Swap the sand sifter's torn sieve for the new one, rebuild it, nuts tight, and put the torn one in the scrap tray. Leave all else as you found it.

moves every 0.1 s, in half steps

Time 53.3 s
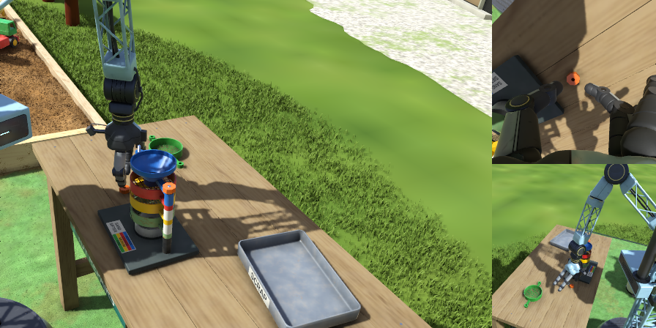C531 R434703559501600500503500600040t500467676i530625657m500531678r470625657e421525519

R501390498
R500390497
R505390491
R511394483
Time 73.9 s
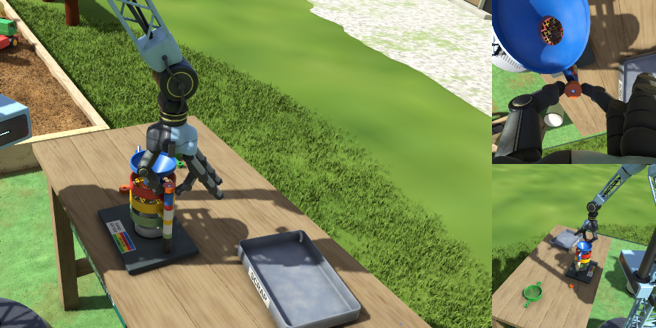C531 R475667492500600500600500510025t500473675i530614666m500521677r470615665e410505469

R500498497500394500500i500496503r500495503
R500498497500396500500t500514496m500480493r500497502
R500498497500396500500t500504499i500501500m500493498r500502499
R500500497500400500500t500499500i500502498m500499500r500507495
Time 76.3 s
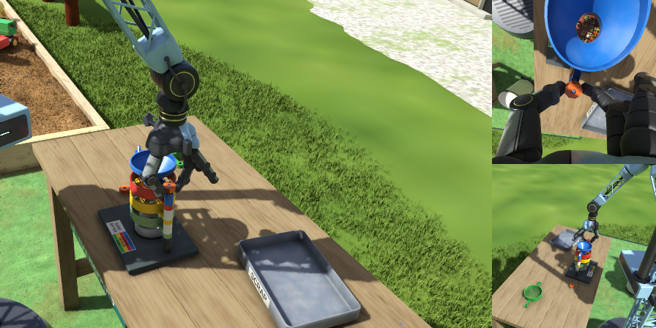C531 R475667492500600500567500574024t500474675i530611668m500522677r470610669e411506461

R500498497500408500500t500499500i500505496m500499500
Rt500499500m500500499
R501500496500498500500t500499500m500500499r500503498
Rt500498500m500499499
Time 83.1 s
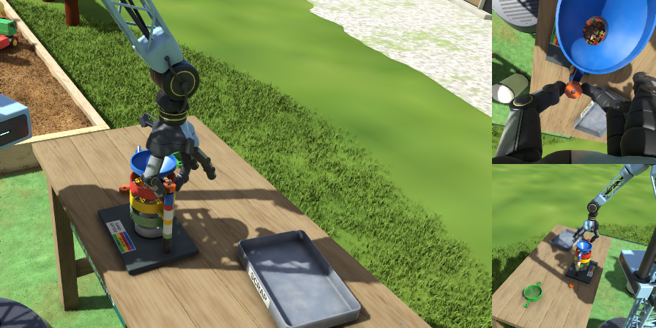C531 R475667492500600500558500581025t500473675i530610668m500522677r470611667e411506460

R502500497500432500500m500500499r500506496
R501500496500484500500t500499500m500500499
R501500498500508500500t500499500m500500499
Rt500497500m500501500
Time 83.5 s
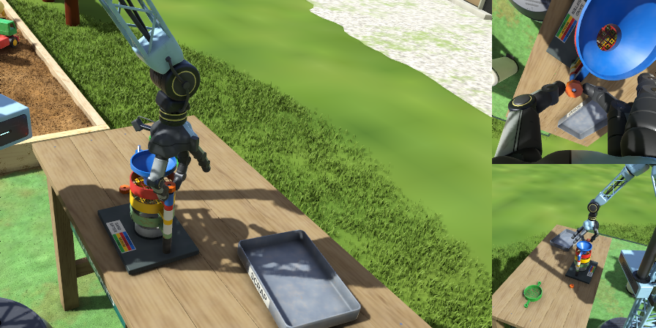C531 R475667492500600500545500589029t500472675i530615665m500524677r470616664e411507456

Rt500496500
Rm500501500
R498500499500502500500t500499500
R498498499500532500500t500501500
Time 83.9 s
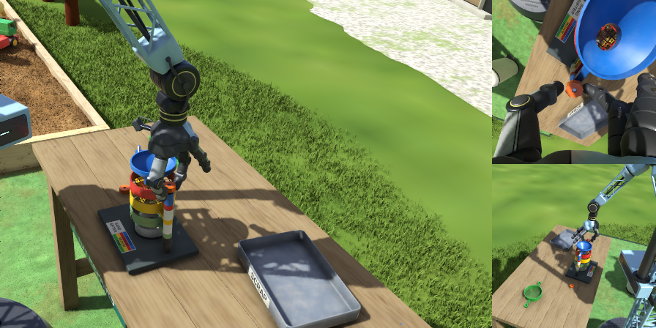C531 R475667492500600500548500588033t500469675i530615665m500525677r470616664e411507456

R500498500500574500500
R500498503500598500500
R502498501500604500500
R501498498500606500500t500499500i500505496m500502500r500504497
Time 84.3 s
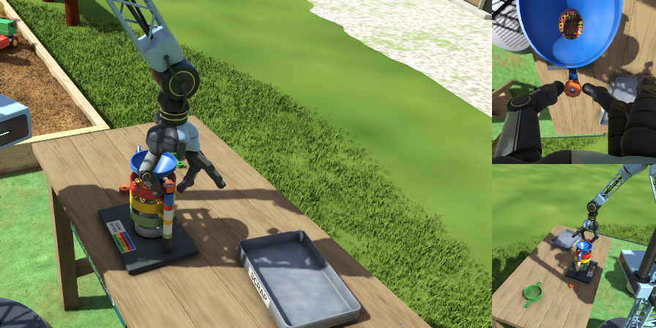C531 R475667492500600500594500534032t500470675i530615665m500525677r470616664e410505465

R498500499500606500500i500506495m500503500r500505496e494492541
R499500502500604500500i500509492m500499501r500508494
R500500500500604500500m500497501
R500498500498584499500m500497501
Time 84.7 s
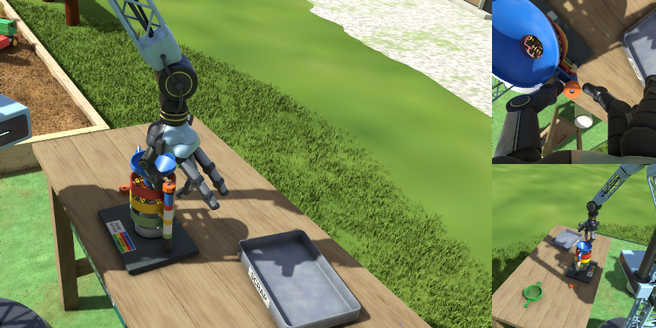C531 R475667492500600500591500458033t500469676i530624657m500525678r470624657e409504474

R500498500498536499500m500496500
R500500500500480500500t500504499i500499501m500495498r500499501
R498500499500432500500t500511498i500496504m500485495r500496503
R500500500500404500500t500518495i500493506m500477490r500493506
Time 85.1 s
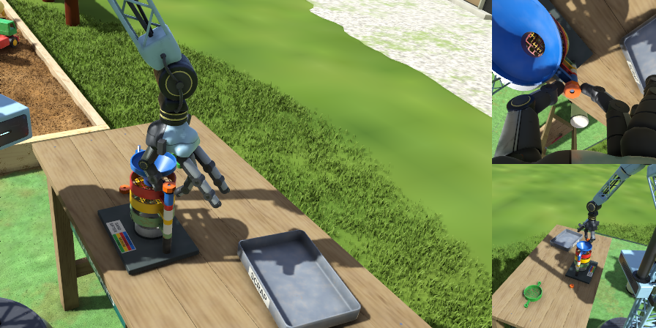C531 R475667492500600500598500480027t500471675i530623659m500521677r470622659e409504474

R500500500500396500500t500519494i500492506m500474489r500492506
R500500497500394500500t500519494i500492506m500474489r500492506
R500500497500394500500i500492506r500492506
R500500497500396500500t500514496i500495504m500480493r500495503
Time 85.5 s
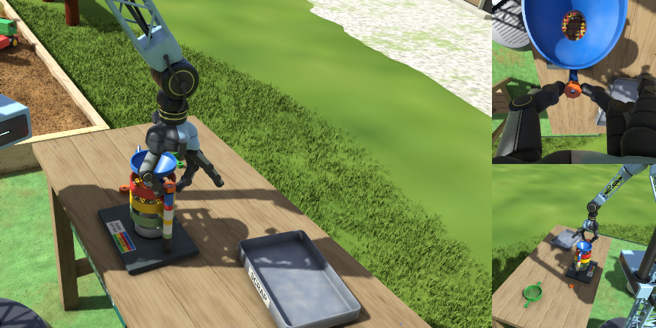C531 R475667493500600500583500556025t500473675i530613666m500521677r470613666e410505464

R501500496502396501500t500504499i500501499m500493498r500501499
R501500496500400500500t500499500i500505496m500499500r500505496
R501500496500442500500t500498500i500505496m500500499
R501500498500496500500r500503498
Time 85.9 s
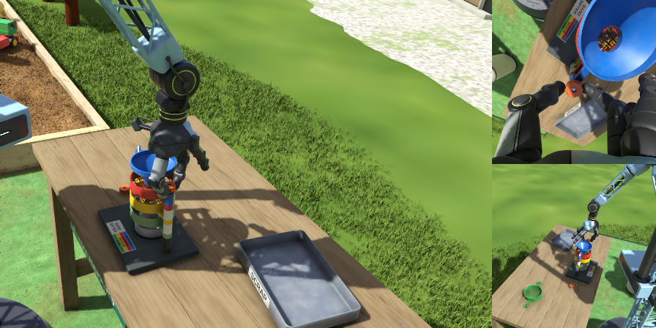C531 R475666492500600500542500591029t500471675i530616663m500524678r470616663e411507455

R501500498500550500500t500498500m500499499
R498500499500588500500t500497500m500501499
R497500500500604500500
R500500500500606500500t500499500
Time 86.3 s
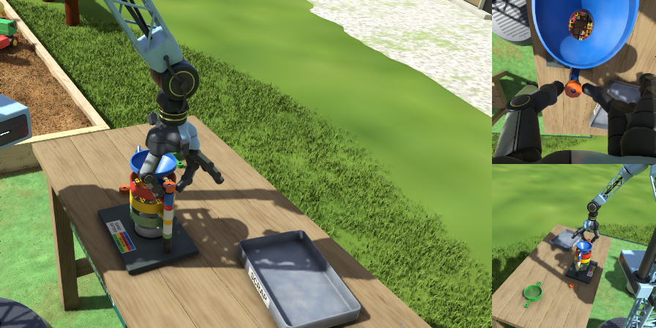C531 R475667492500600500588500548032t500469675i530617663m500525677r470617663e410506463

R500498500500604500500t500501500
R500498500500604500500t500499501i500507495m500503502r500508494e495494539
R500500500500604500500t500503501i500508494m500500502
R500500500500604500500t500504500m500498501
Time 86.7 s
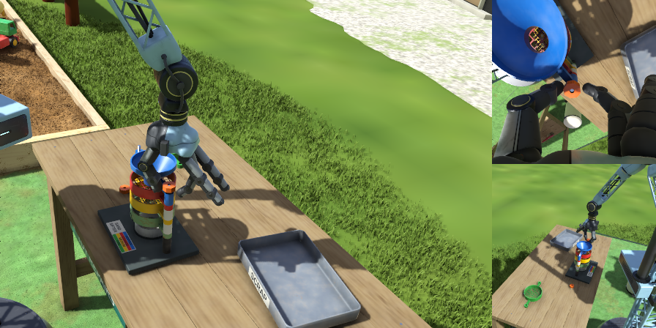C531 R475667492500600500596500472034t500469676i530624658m500526678r470624658e409504472

R499498502500576500500t500505500m500495500
R500498500498524499500t500503499m500497499
R501500498500470500500t500508497i500497502m500489496r500498501
R501500498500426500500t500515495i500494505m500480492r500495504
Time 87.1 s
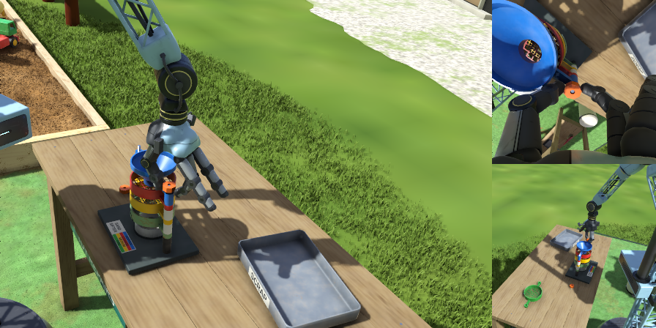C531 R475667492500600500594500465027t500472676i530622660m500521677r470621660e409504475

R500500497500400500500t500518493i500491508m500475489r500492507
R500500497500394500500i500492506r500493505
R500498497500392500500t500519493i500494504m500475489r500494504
R501498496500392500500i500495503r500495503
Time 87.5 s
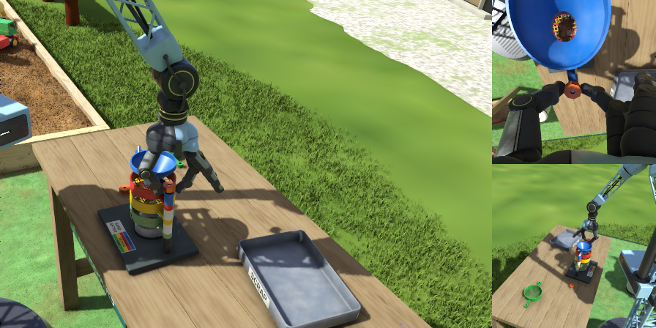C531 R475667493500600500591500542024t500473675i530611668m500521677r470611668e410505466

R501498496500394500500t500512496m500483494
R501498496500394500500t500503499i500502499m500496499r500502499
R502498494500404500500t500499500i500504498m500499500r500504498
R504500495500452500500t500499500m500500499
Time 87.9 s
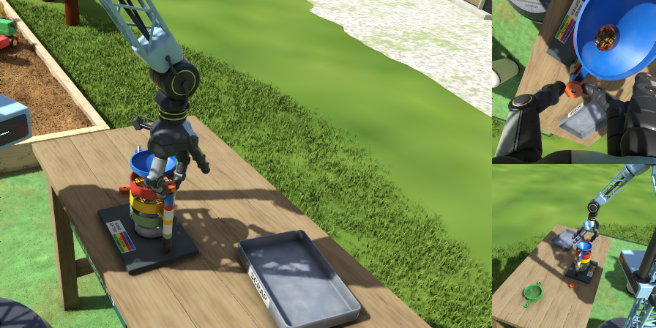C531 R475667492500600500542500591028t500472675i530613667m500523678r470613667e411507456

R502500497500506500500t500498500m500499499
R500500500500556500500t500498500m500499499
R498498499500590500500t500496500m500501499
R498498499500604500500t500497500
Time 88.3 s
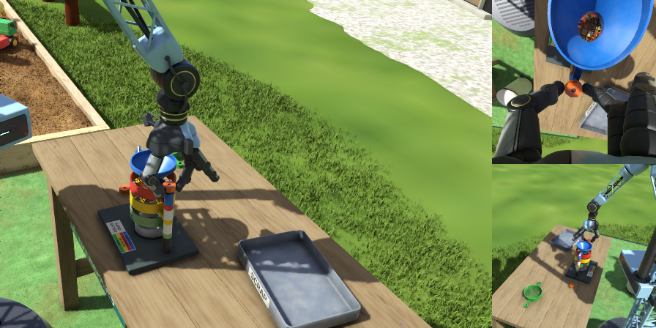C531 R475667492500600500579500561031t500470675i530612668m500524677r470612668e411506461

R500500500500606500500t500499500m500501500
R500500500500604500500t500501500
R499498502500604500500t500499501i500513489m500503502r500513489
R499498502500604500500t500503501m500499502
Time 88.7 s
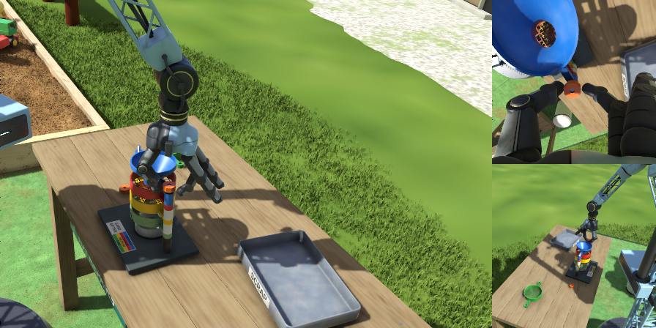C531 R475667492500600500599500487034t500469676i530616665m500526678r470616665e409504471

R500500500500604500500t500504501m500497501
R500500500498566499500t500505500m500495500
R500498500498514499500t500503499i500504496m500496498r500504496
R501498498500460500500t500508497i500501499m500488495r500501499
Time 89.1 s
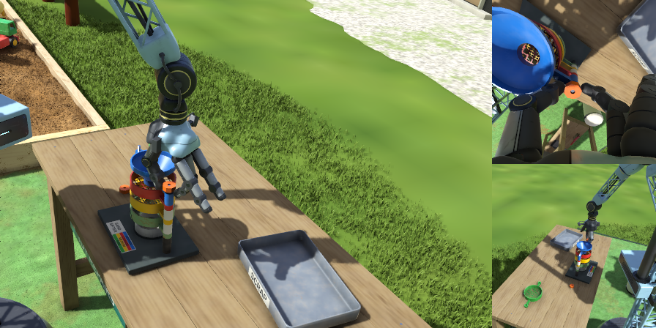C531 R475666492500600500589500455028t500471676i530621661m500523678r470620661e408504477

R501500498500418500500t500515494i500497502m500479491r500497502e507504455
R501500498500398500500t500516494i500494505m500477491r500494505
R500500497500392500500t500518493i500493505m500476490r500493505
R500500497500392500500i500495504r500495504
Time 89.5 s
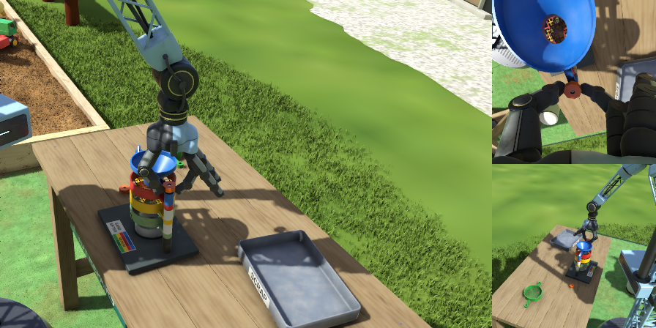C531 R475667493500600500596500527024t500473675i530612667m500520677r470612667e410505468

R500498497500392500500t500517494i500496503r500496503
R501498496502394501500t500509497i500499501m500487495r500499501
R501498496502394501500t500501500i500502499m500498500r500502499
R502498494500412500500t500499500m500499500
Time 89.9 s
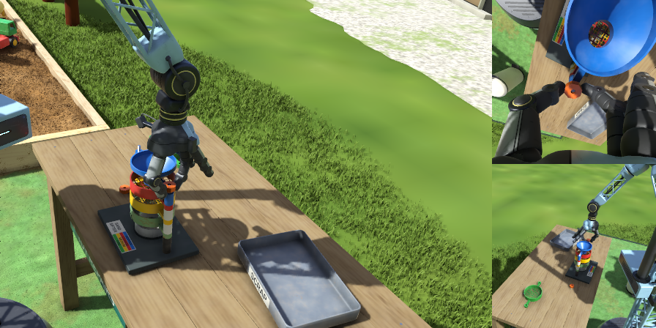C531 R475667492500600500550500586026t500473675i530611668m500522677r470611668e411507457

R502500497500462500500t500498500m500500499
R501500498500500500500m500499499
R500500500500508500500t500498500m500499499
Rt500497500m500501500
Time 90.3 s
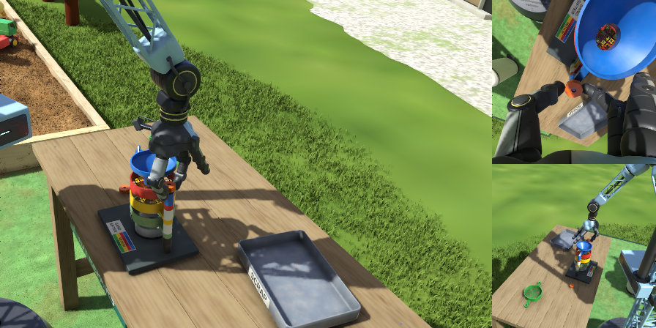C531 R475667492500600500545500589030t500471675i530611668m500524677r470611668e412508455

hold
Rt500499500m500501499
R498498499500512500500
R498498499500542500500t500501500
R500500500500568500500
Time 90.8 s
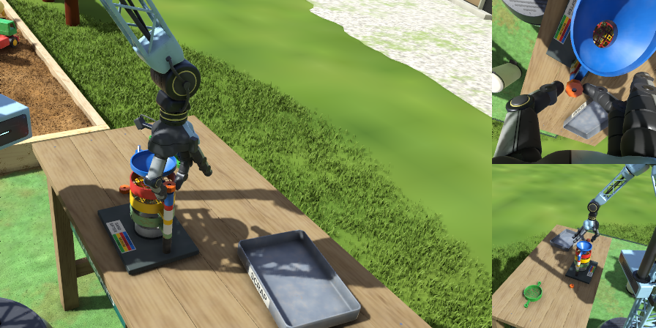C531 R475666492500600500557500582033t500469675i530611668m500525676r470611668e411507457

R499500502500576500500m500499500
R500500500500576500500t500501501i500514488m500501502r500514488
R500498500500576500500t500504501m500499502
R500498500500562500500m500498501
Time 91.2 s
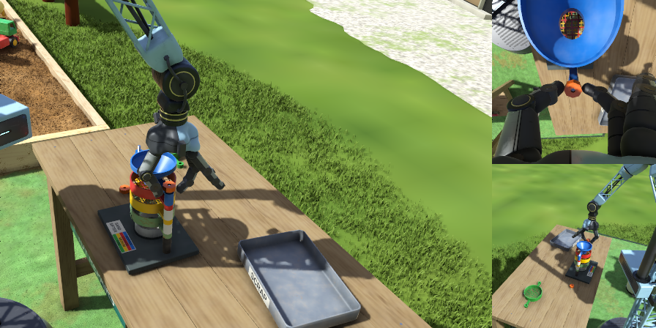C531 R475667492500600500590500544032t500470676i530615666m500525677r470614666e410505465

R500500500498524499500t500501500i500508493m500499500r500508493
R500500500498482499500t500504498i500505495m500495498r500505495
R500500500500446500500t500510496i500501499m500486495r500501499
R500500500500428500500t500517494i500497502m500477491r500497502
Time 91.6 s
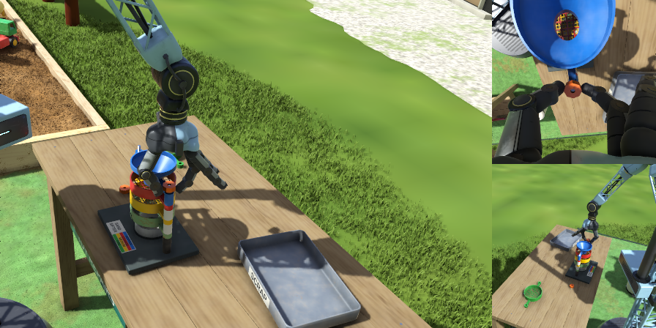C531 R475667492500600500590500543027t500471676i530619662m500522677r470619662e410505465

R501500498500422500500t500519493i500494504m500475489r500495504
R501498498500422500500t500511497i500498501m500485495r500498501
R501498498500422500500t500501500i500505496m500498500r500504497
R500498497500438500500t500498500i500509493m500501500r500507495
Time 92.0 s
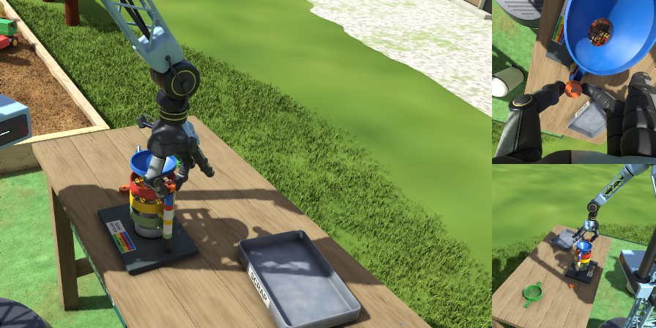C531 R475667492500600500552500586026t500473675i530610669m500522677r470611668e411507457

R500500497500476500500t500498500m500501500
R500500500500522500500t500498500m500500499
R500498500500568500500t500497500m500500499
R500496500500596500500m500502499
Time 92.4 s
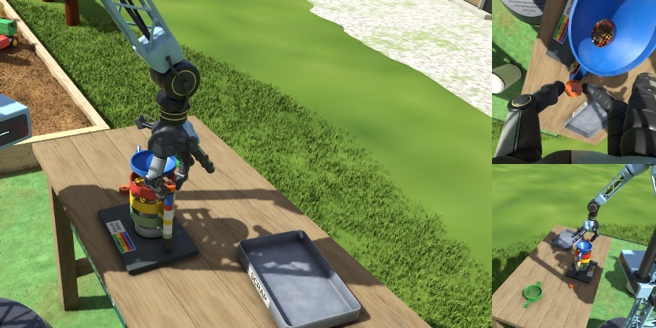C531 R475666492500600500561500579030t500471675i530614666m500524677r470618663e411506459

R498496499500604500500m500502500e492490539
R500496500500604500500
R500498500500604500500i500507494m500503501r500503498
R499500502500604500500t500501500i500510491m500501501r500506494
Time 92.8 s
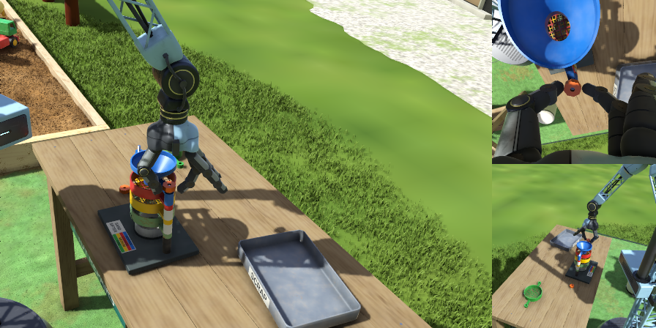C531 R475666492500600500599500513034t500469675i530615665m500526677r470619662e409504468

R499500502500604500500t500504500m500498501
R498498499500600500500r500504496
R500498500500556500500t500499500m500496500
R502500501498502499500t500501500m500499500
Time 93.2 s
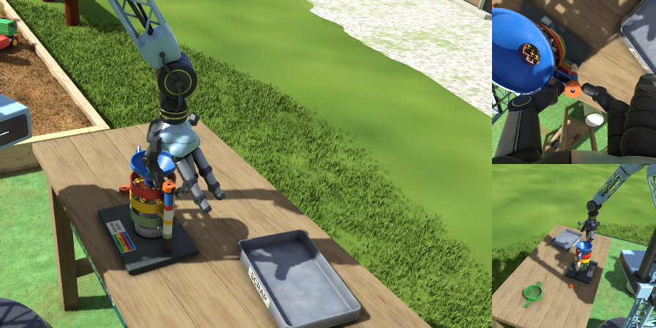C531 R475666492500600500587501450030t500470676i530619662m500524678r470620661e408503476

R501500498498450499500t500506498i500504497m500491497r500503498
R498500499500412500500t500514496i500500499m500482493r500499501
R500500497500394500500t500520493i500496503m500474489r500495504
R500500497500392500500t500518494i500492506r500491507
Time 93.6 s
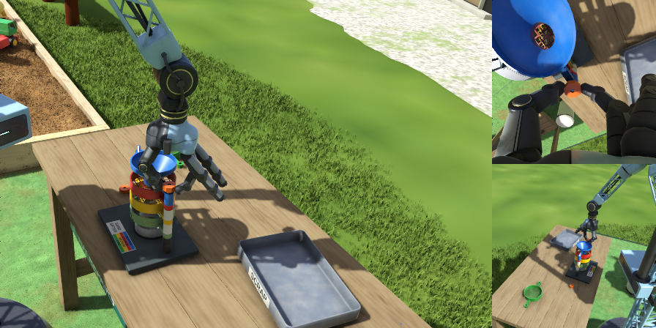C531 R475666492500600500600500503024t500473675i530618662m500520676r470619662e409504470

R501500498500394500500t500519494i500492506m500475490r500491507
R500500497502396501500t500518494i500492505r500492505
R501500496502398501500i500492505r500494504
R502500497500400500500i500492505
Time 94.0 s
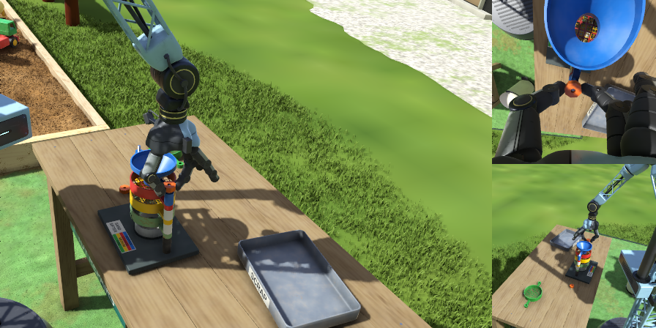C531 R475666493500600500569500572024t500474675i530609669m500521677r470609669e410506459

R502498497500428500500i500492505m500474489r500494504
R501494496i500492505
R501494496500494500500
Ri500496502r500499500
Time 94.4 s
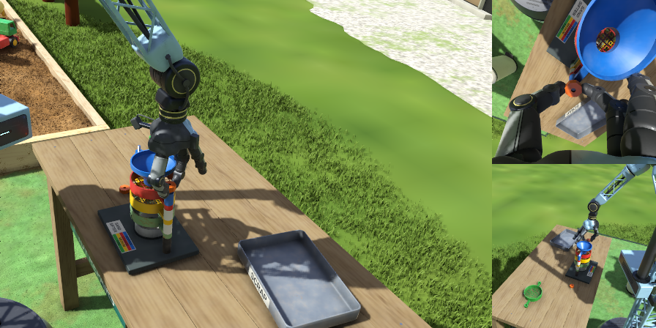C531 R475666493500600501542499591024t500474675i530600674m500521677r470603673e411507455

hold
hold
R502478497i500498500m500473488r500497501
R502466497i500498501r500495502
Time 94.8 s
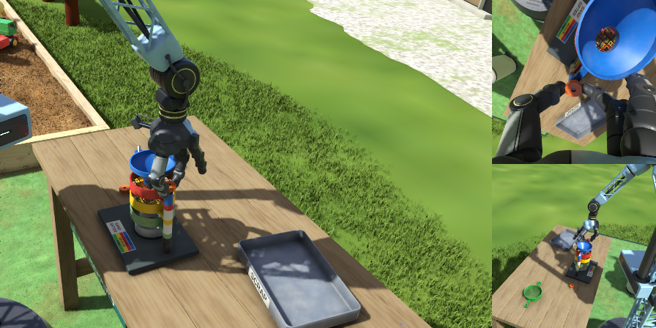C531 R475665492500600501542499591024t500475675i530598675m500522678r470603673e410507455

R501470498
R500474497i500498501r500495502
R498488496499502502500t500511496m500480492r500496502
Rt500505499m500487495r500496502
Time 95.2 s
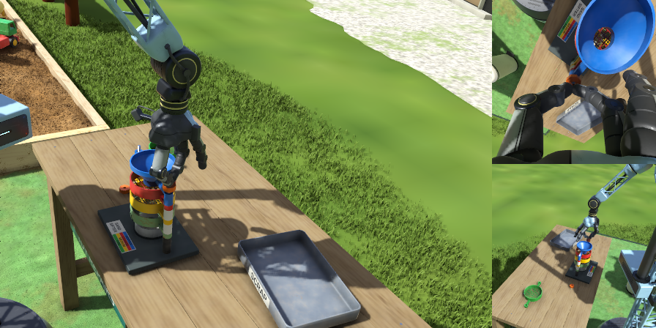C531 R475660492500600500542500591000t500486671i530595676m500505671r470597675e407504454

R498508499t500490505i500523486m500517507r500523486
Rr500523486
Rr500521486
Ri500514489m500512505r500513490
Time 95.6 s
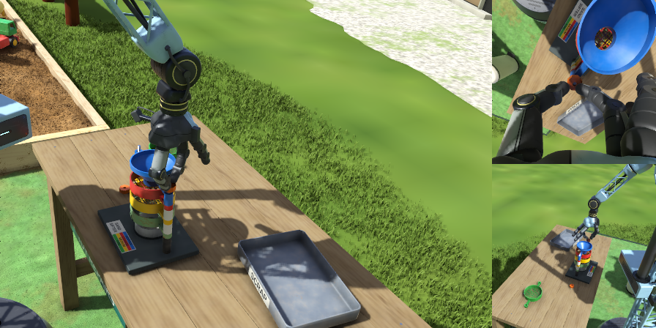C531 R475661492500600500542500591012t500478675i530616664m500514675r470616664e408505454

Rm500511504
R500500500m500512504
Rm500513505
Rm500513504
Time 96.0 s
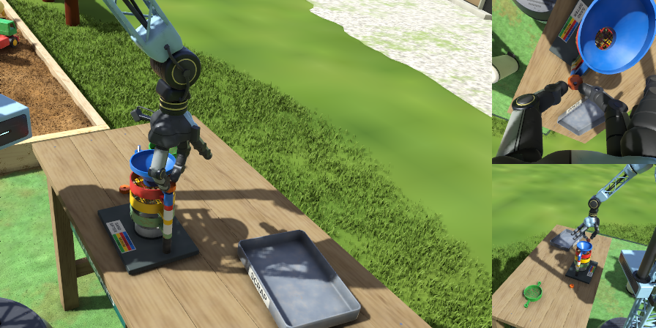C531 R475660492500600500542500591018t500477676i530624657m500518677r470625657e407505454

Rm500512504
Rm500512504
Rt500499500m500513504
R500504503500530500500t500495500m500517504
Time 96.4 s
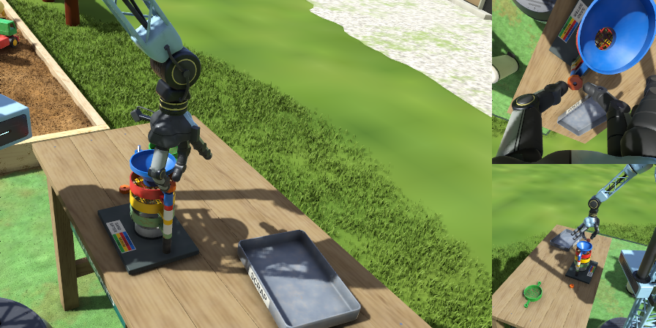C531 R475661492500600500545500590029t500476676i530624657m500529680r470625657e407505454

R500502503500570500500t500492500m500506499
R499498504498592499500m500499498
R499498504498598499500t500495500
R500498503500600500500m500497499
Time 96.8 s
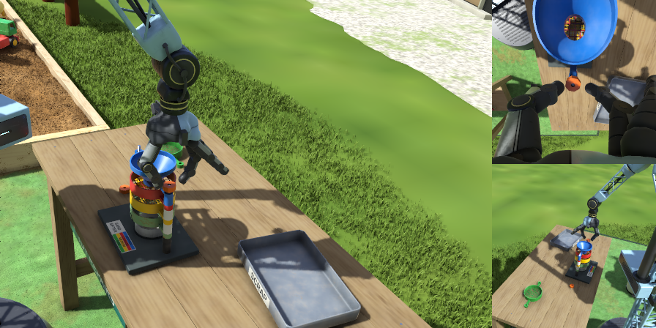C531 R475661493500600500591500541038t500469676i530624657m500531679r470625657e406503463

R500500500500602500500
R500500500500602500500
R499498502500602500500
R500504500498580499500
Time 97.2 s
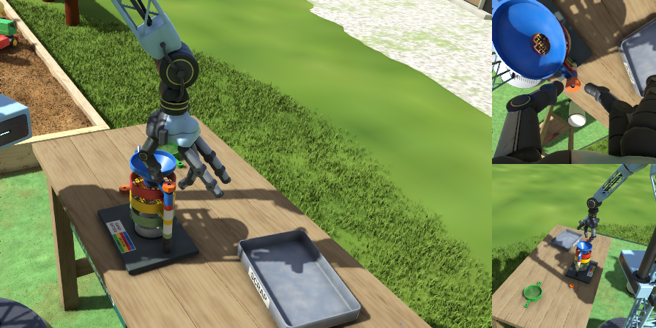C531 R475661493500600500595500467038t500469676i530624657m500530679r470625657e405501473

R500516500498538499500
R500524500
R500522500
R498514499
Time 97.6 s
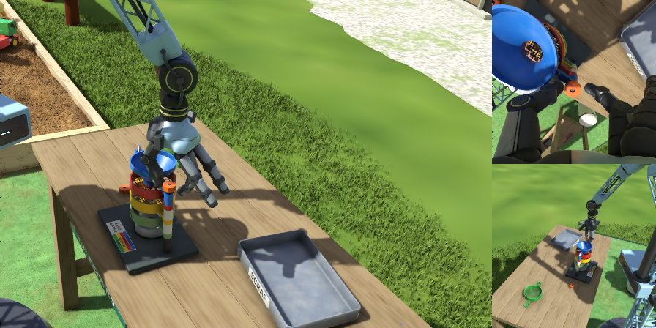C531 R475665493500600500591500459038t500469676i530624657m500530679r470625657e407503476

hold
hold
Rt500502500m500497500
Rt500505500m500494500
hold
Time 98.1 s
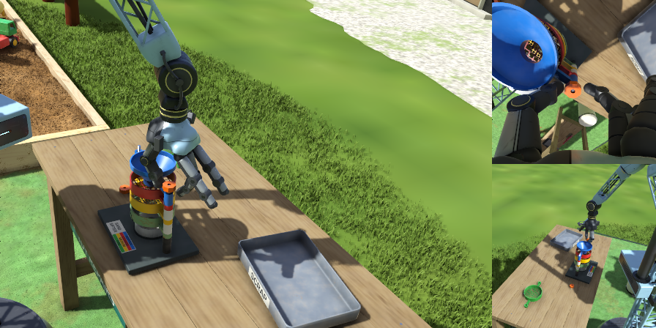C531 R475665493500600500591500459035t500470676i530624657m500528679r470625657e408503476

Rt500505500m500494500
Rt500501500m500498499
Rt500505498i500498502m500492497r500499501
Rt500511496i500493505m500484493r500495504
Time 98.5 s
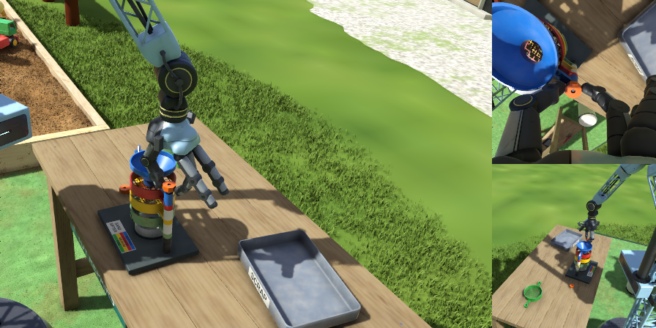C531 R475665493500600500591500459027t500472676i530624657m500523678r470624657e408503476

Rt500517494i500493506m500476490r500491507
R500500500500494500500t500518493i500492506m500475489r500492507
R500498500500458500500t500519493i500492506m500474489r500492506
R500498500500418500500i500492506r500492506
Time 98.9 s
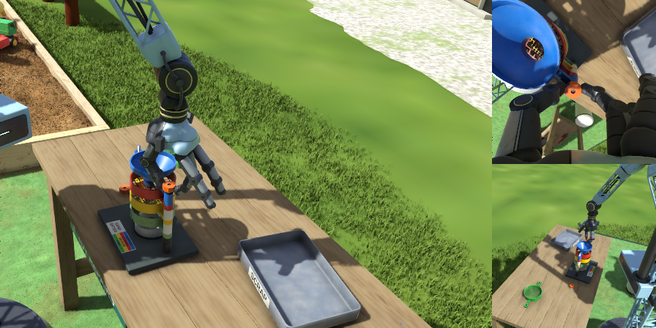C531 R475666493500600499596500471023t500474675i530615664m500521677r470616665e408503474

R501500498500400500500i500492505r500492506
R501500498502396501500i500492505r500492505
R501498498502396501500i500492505
R502500497500396500500i500492505r500497501
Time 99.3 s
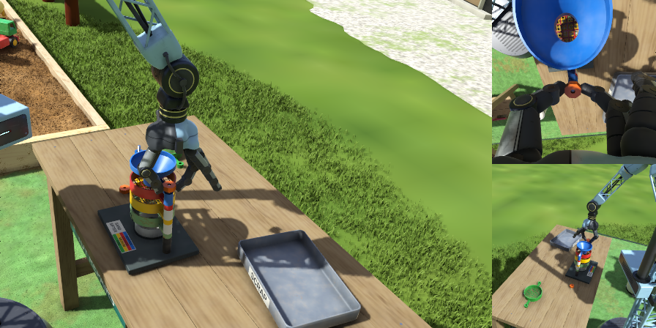C531 R475666493500600500589500546023t500474675i530606670m500521677r470606671e409505464

R502500497500396500500i500492504r500496502
R502498497500404500500i500492504r500494503e507514445
R502496497500440500500r500493504
R504494498
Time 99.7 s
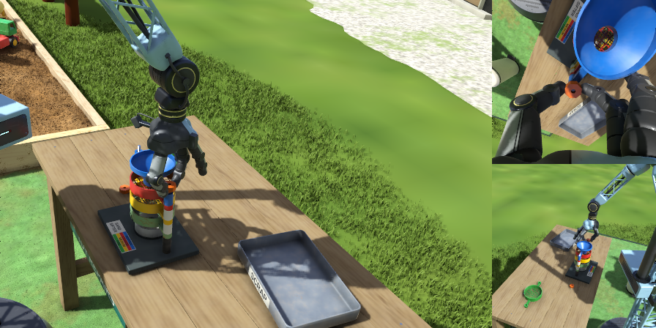C531 R474665493500600500544500590023t500474675i530597675m500521677r470600674e411507455

R504494498500498500500i500498501r500496502
R504496498
hold
hold
